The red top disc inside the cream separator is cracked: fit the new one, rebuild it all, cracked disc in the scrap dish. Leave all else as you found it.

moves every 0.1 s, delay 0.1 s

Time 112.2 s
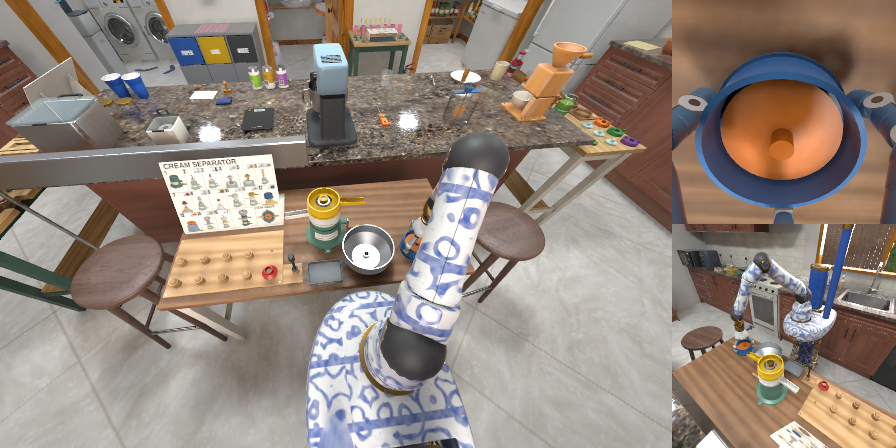C554 R582693369500600500407500536111t500434647i554531647m446531647e560563330 E494554

R500500500
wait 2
Rt500511501i481491500m518490500
R500498500t500504501i494497501m506497501
Rt500499500i501500500m499500500
R500497500t500499500i501500500m499501500
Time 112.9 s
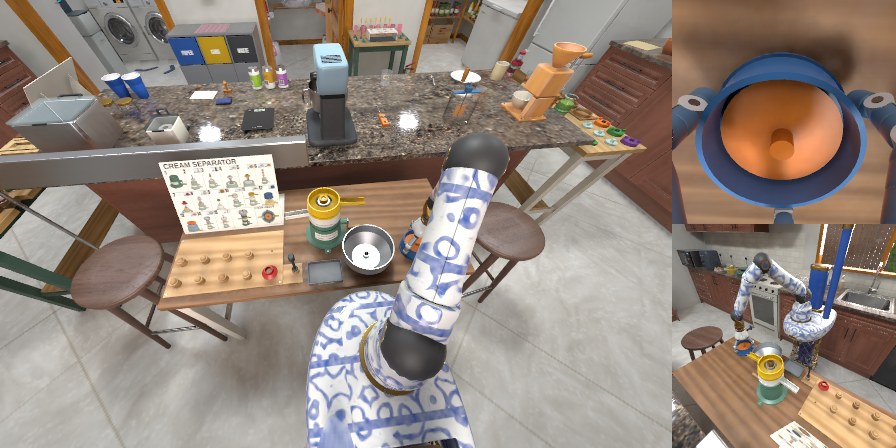C554 R582693369500600500407500536113t500433647i555532647m445531647e560563330 E494554

R500491500t500498500i502501500m499501500
R500482500t500498500i502501500m499501500
R500471500t500495500i505503500m494503500
R499462500t500491500i509506500m490506500
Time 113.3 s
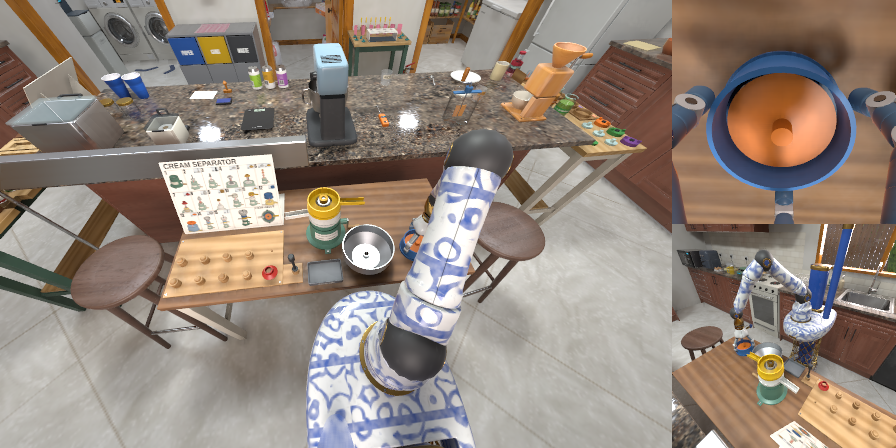C554 R582685369500600500407500537119t500429647i558533647m443533647e559558326 E494554

R494455501t500488500i513508500m486508500e483475481
R487452503t500491499
R479454505t500496499
R474457506
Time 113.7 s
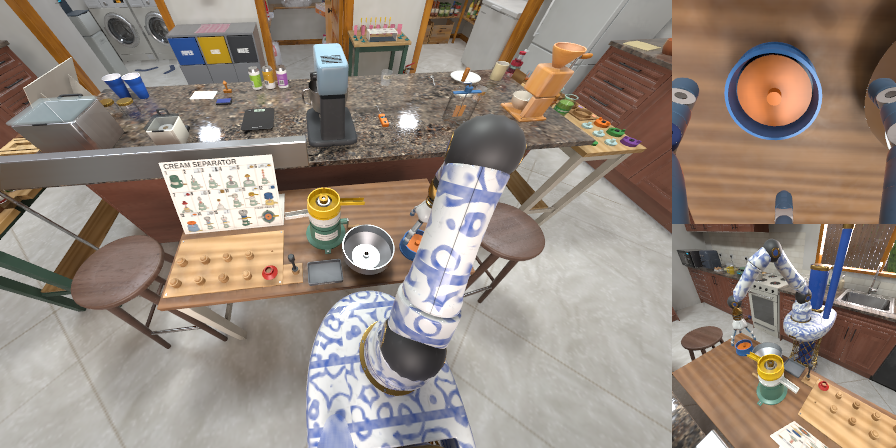C554 R577666370500600501407500537142t500418647i571541647m429541647e551548317 E494554

R468461507
R463465508
R459470508
R457473509
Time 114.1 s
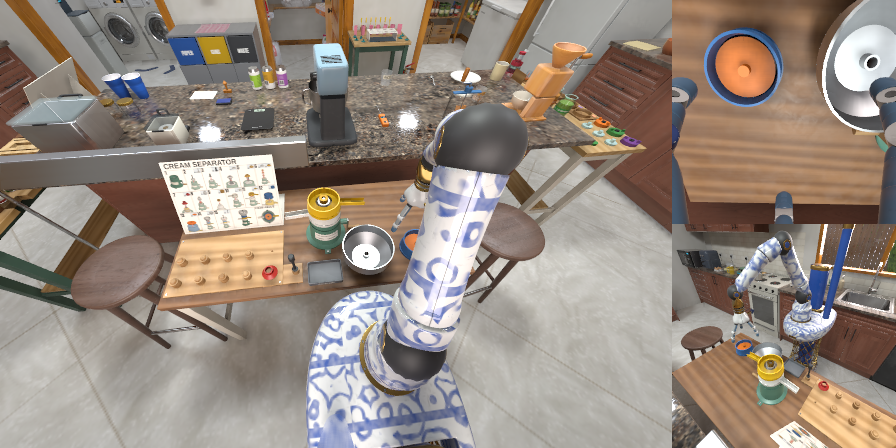C554 R561650373500600500407500537142t500418646i571541647m429541647e542541310 E494554

R455476510500500500500
R453479510
R452483510
R452485510
